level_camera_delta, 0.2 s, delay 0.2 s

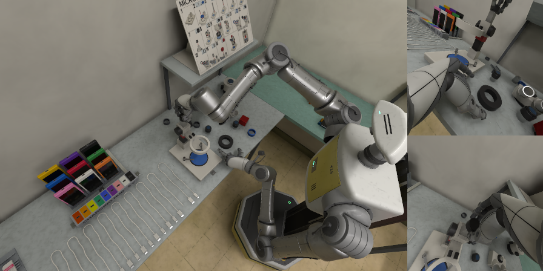R -42 726 579, -2 100 4, -63 -4 78, 33, tips 14 26 134, 26 74 135, 7 75 135, -11 47 60. L 203 945 542, -11 50 86, 99 1 13, 64, tips 10 4 134, 16 -106 135, 7 -47 80, -11 -44 71. Base. Camera 995, 6 83 55, 100 -7 0

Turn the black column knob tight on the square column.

R500499500499413499509t499496500i499505500m500504500r500497509 L500500500500500500499t501500500i500500500m500500500r500500500 B500500500
